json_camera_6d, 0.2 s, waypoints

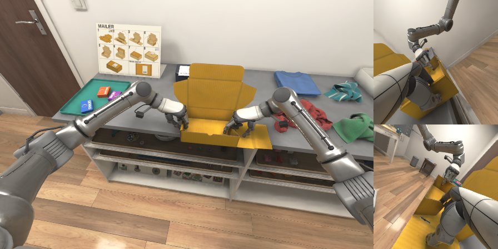R 211 39 741, -20 69 69, -97 -24 -4, 47, tips 11 7 134, 16 95 136, 7 47 80, -10 43 72. L -21 10 746, 27 66 70, -95 10 28, 1, tips 17 -41 132, 17 -65 135, 7 -50 68, -11 -47 60. Base. Head 9 46. Camera 589, 0 -69 -72
{"right": {"position": [0.211, 0.039, 0.741], "rotation": [-0.134, 0.680, -0.721, -0.971, -0.235, -0.042], "gripper": 0.047, "thumb": [0.011, 0.007, 0.134], "index": [0.016, 0.095, 0.136], "middle": [0.007, 0.047, 0.080], "ring": [-0.010, 0.043, 0.072]}, "left": {"position": [-0.021, 0.010, 0.746], "rotation": [-0.118, 0.741, -0.662, -0.954, 0.099, 0.281], "gripper": 0.001, "thumb": [0.017, -0.041, 0.132], "index": [0.017, -0.065, 0.135], "middle": [0.007, -0.050, 0.068], "ring": [-0.011, -0.047, 0.060]}, "base": [0.000, 0.000, 0.000], "head": [0.149, 0.800]}

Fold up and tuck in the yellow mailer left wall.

{"right": {"position": [0.212, 0.015, 0.716], "rotation": [-0.135, 0.676, -0.724, -0.971, -0.236, -0.039], "gripper": 0.048, "thumb": [0.012, 0.007, 0.134], "index": [0.016, 0.095, 0.136], "middle": [0.007, 0.047, 0.080], "ring": [-0.010, 0.044, 0.072]}, "left": {"position": [-0.020, 0.010, 0.745], "rotation": [-0.118, 0.741, -0.661, -0.954, 0.100, 0.282], "gripper": 0.003, "thumb": [0.016, -0.038, 0.132], "index": [0.016, -0.067, 0.135], "middle": [0.007, -0.050, 0.068], "ring": [-0.011, -0.046, 0.060]}, "base": [0.000, 0.000, 0.000], "head": [0.149, 0.800]}
